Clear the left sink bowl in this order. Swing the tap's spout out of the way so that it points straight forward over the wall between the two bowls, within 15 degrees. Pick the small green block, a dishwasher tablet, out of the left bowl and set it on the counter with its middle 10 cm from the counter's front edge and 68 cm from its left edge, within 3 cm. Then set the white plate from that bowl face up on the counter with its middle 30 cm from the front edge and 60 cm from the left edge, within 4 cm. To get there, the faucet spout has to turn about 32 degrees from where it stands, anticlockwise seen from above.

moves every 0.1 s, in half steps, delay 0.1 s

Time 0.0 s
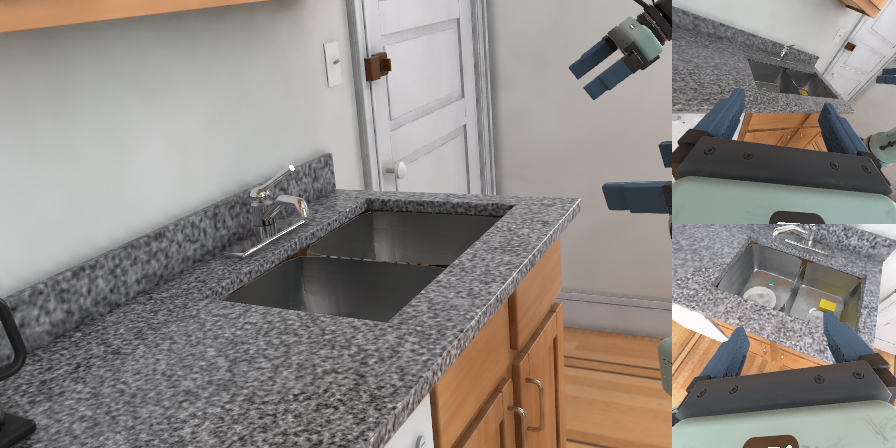C518 R600555586420558517504478597094e631530504 L574560448444516581578478558094e680539410

hold
R500494500 L500494500e496488509
R497480499e497478499 L497478499e492468521
R497462499e493458500 L497460499e488446530
R496454500e489446502 L495452499e489434532
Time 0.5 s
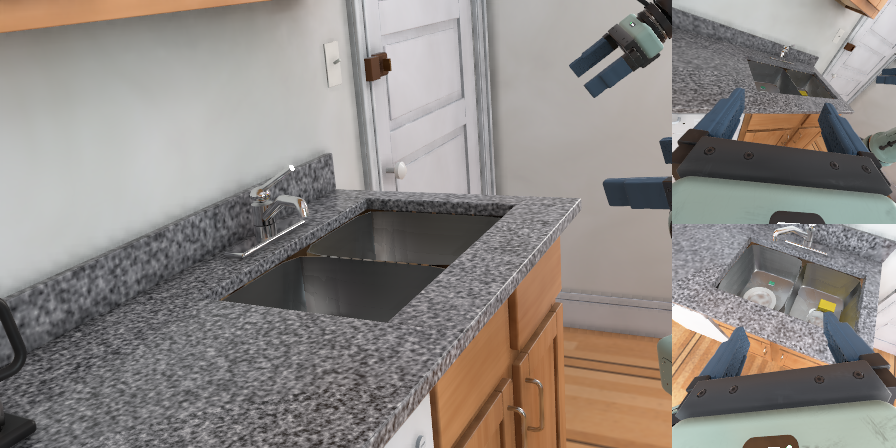C518 R600554586420558517504478597094e630529504 L574559448444516581578478558094e680537411

R497458499e489446502 L497458499500500500500e491438531
R500474500e492464502 L500478500e493456527
Le495478519
R505498501
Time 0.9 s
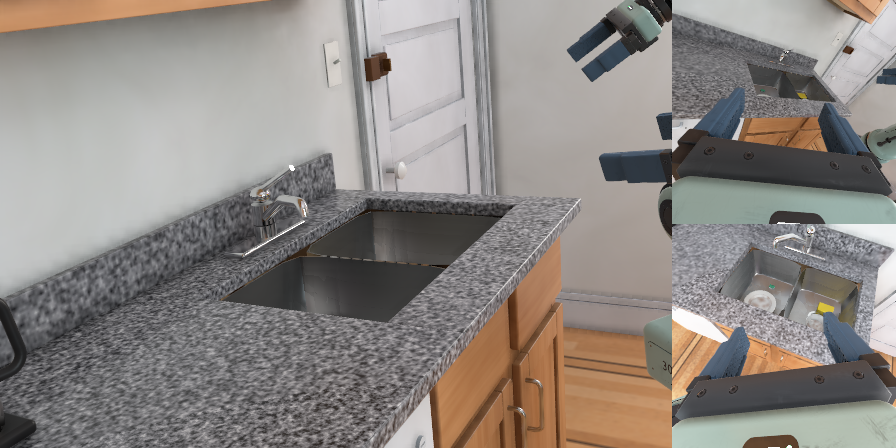C518 R599547586420558517504478597094e629521504 L573552448444516581578478558094e678528416

hold
hold
hold
L497500499
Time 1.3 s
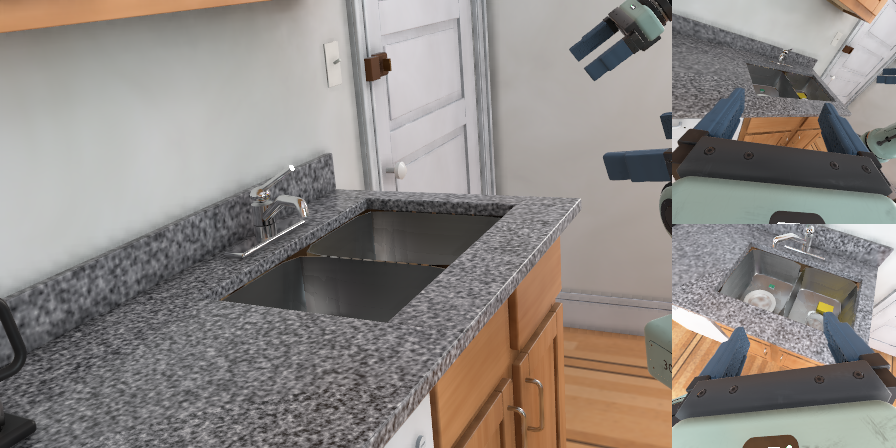C518 R600547586420558517504478597094e629521504 L574552448444516581578479558094e678527417

hold
R501502506498500501500
R500504516496502500500
R497508530493504500500e512490528
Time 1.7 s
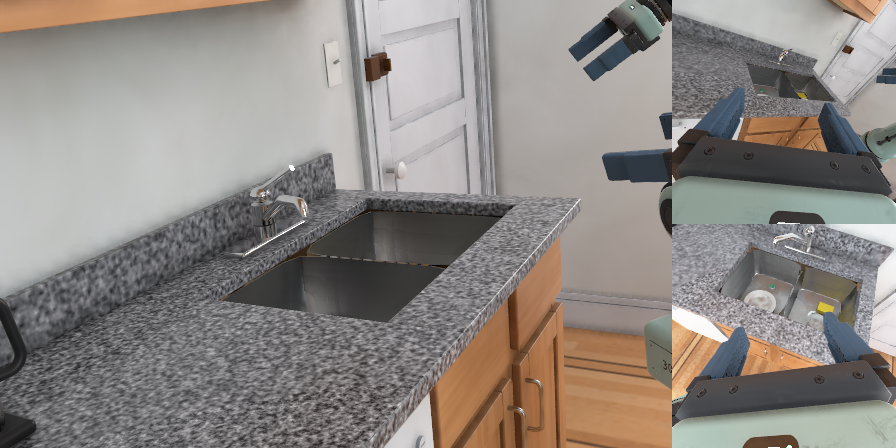C518 R600547586420558517504478597094e629521504 L574552448444516581578479558094e678527417

R493512544487506498500e519488540
R491518559485508498500e526486552
R485526572480510498500e525486569
R477536586479512496500e523488582
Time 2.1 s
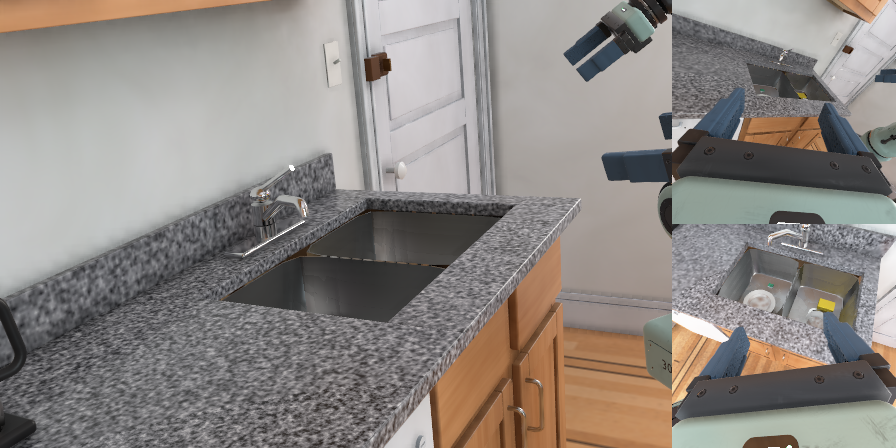C518 R599549593421559515507485599094e631519510 L574552448444516581578479558094e678527417

R464544596476514495500e519490595
R449554602474514492500e511492605
R432562605473514490500e500496614
R413570605476514487500e487502619
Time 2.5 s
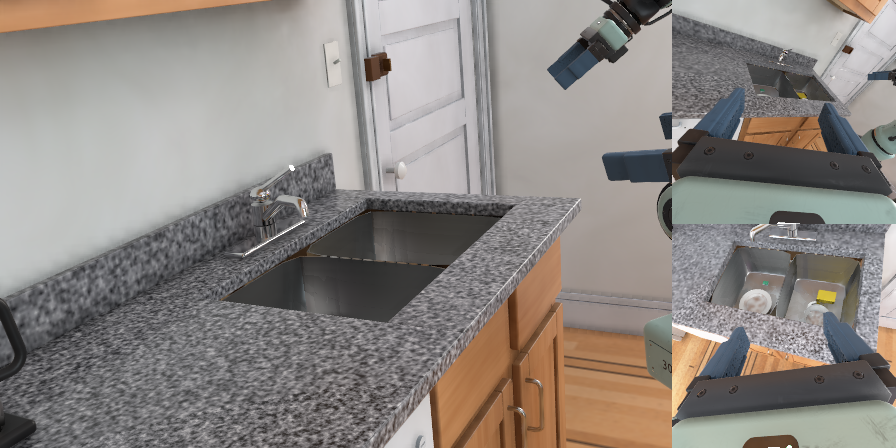C518 R593556608424563512514498599094e634517524 L574552448444516581578479558094e678527417

R391578602477514485500e473510619
R371584593482514485500e456518614
R352586581485514486500e439524608
R333586564489512486500e423528594
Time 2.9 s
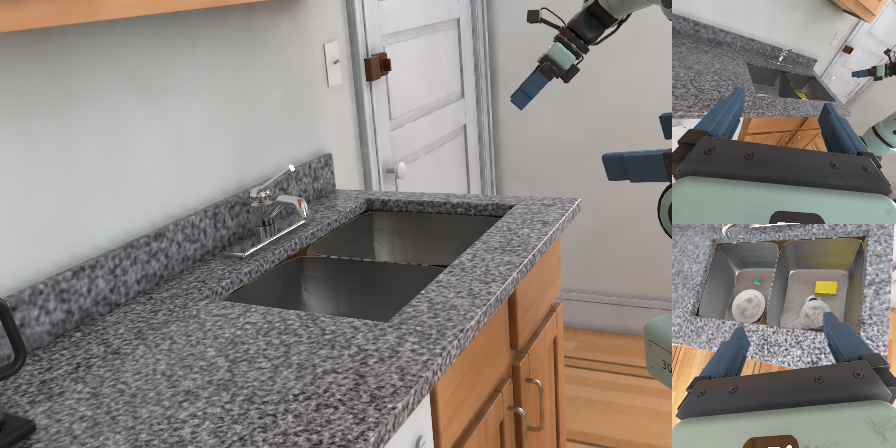C518 R576568624430571509521509597094e631518544 L574552448444516581578479558094e678527417

R318582545494510485500e411532581
R302576522499508487500
R295568499503506489500
R291558477508504493500
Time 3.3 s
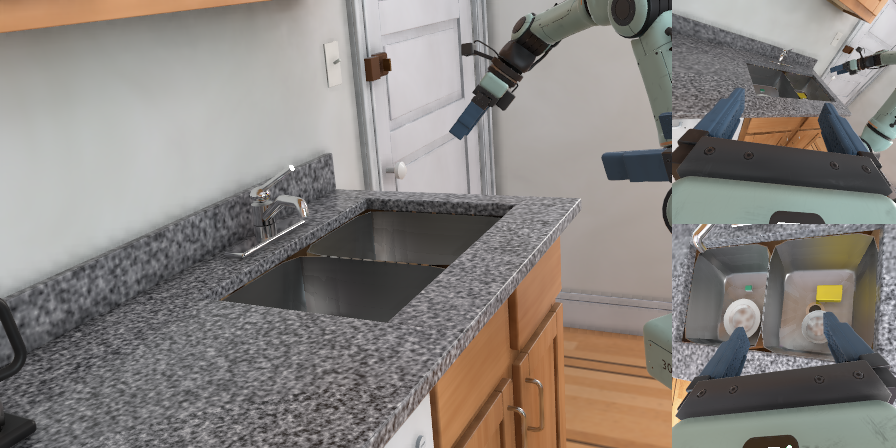C518 R552580632435576508526512596094e618523558 L574552448444516581578479558094e678527417

R292546456511502498500e393538508
R297534437513498502500e397536491
R307522422512496505500e400532476
R318512408513496506500e410530465
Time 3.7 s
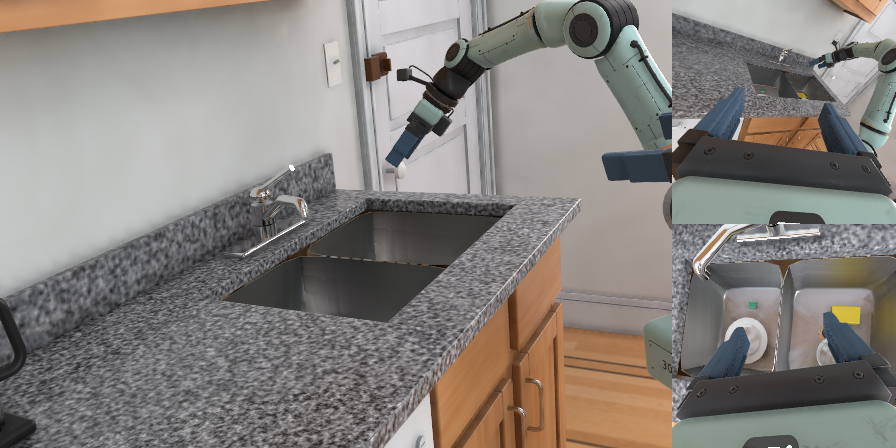C518 R516589625438577512528507596094e601529561 L574552448444516581578479558094e678527417

R342504406512496509500e424524462
R363500407511496510500
R390496416509494511500
R414494430506496510500
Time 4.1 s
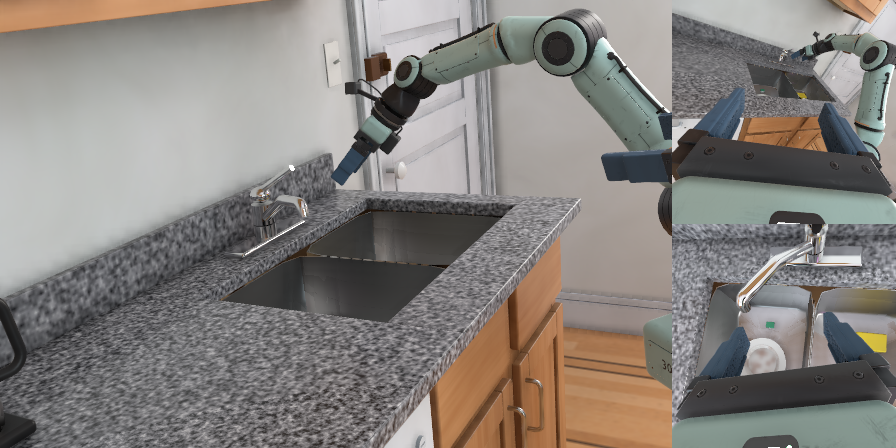C518 R490590611435574516525502597094e587534556 L574552448444516581578479558094e678527417

R438494446504496507500
R462496464
hold
R494498494501500502500
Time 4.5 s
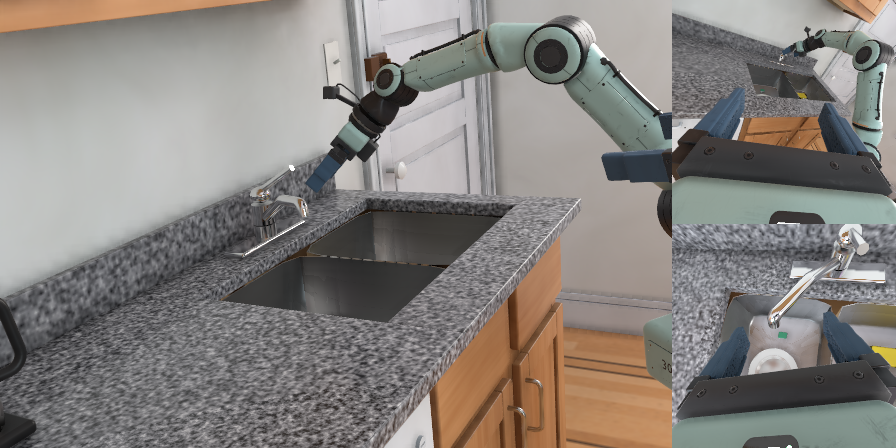C518 R481589603432571516523500597094e582536552 L574552448444516581578479558094e678527417

hold
hold
hold
R483516503500500500472
R466532506
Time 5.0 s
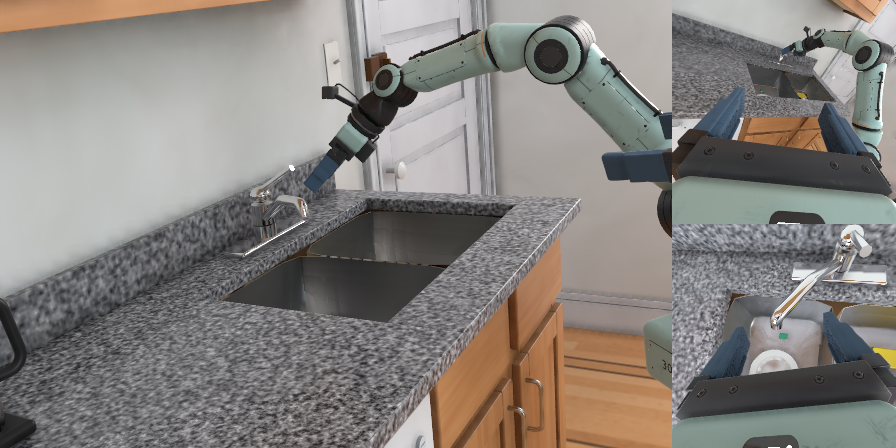C518 R480589602431571516523500597094e582536551 L574552448444516581578479558094e678527417

R448552510
R438562513
R437566519
R447564524500502500500
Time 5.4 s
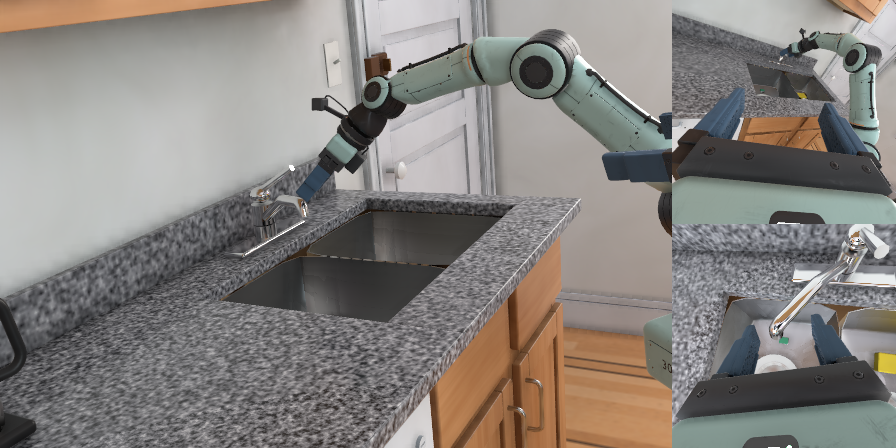C518 R473595603431571516523500597066e575542552 L574552448444516581578479558094e678527417

R480548537500504500500
R516530551500508500500
R546512561501512502500
R560510574503516501500
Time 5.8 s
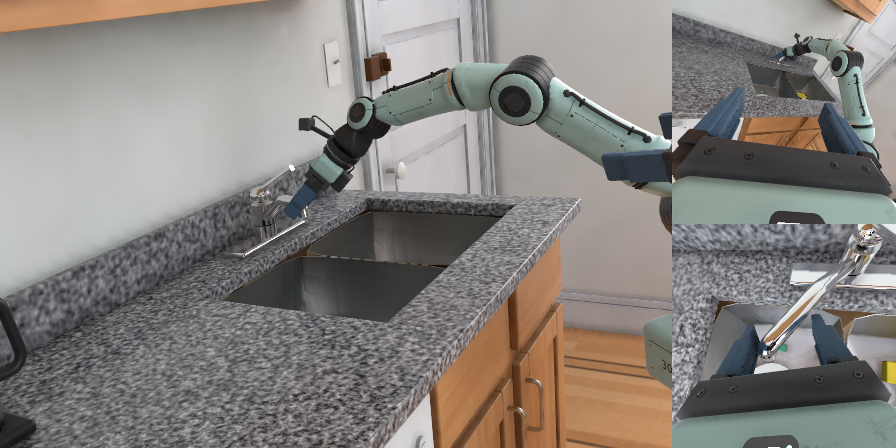C518 R468603607432571516524501597067e569550555 L574552448444516581578479558094e678527417

R559510584503516501500
R556510590504518500500
R552508595504520500500
R544510595504522500500
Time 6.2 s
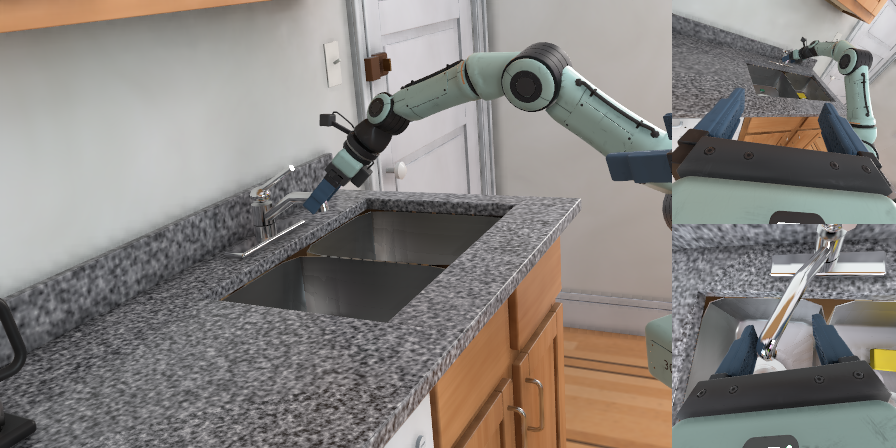C518 R478603614432571519529502596068e574546558 L575552447444516581578479558094e678527417

R541512569502516499500
R539498549503512501500
R527496530
hold
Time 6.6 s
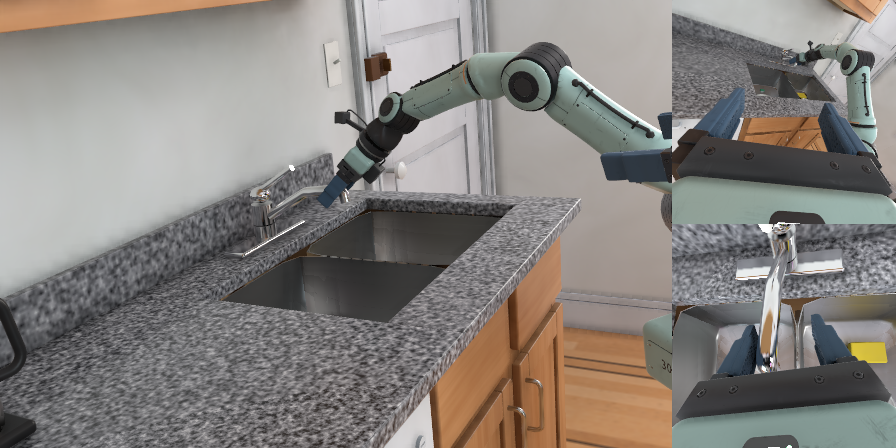C518 R485605628435571527538500592066e576546561 L574552448444516581578479558094e678527417

R504500507500502500500
hold
hold
hold
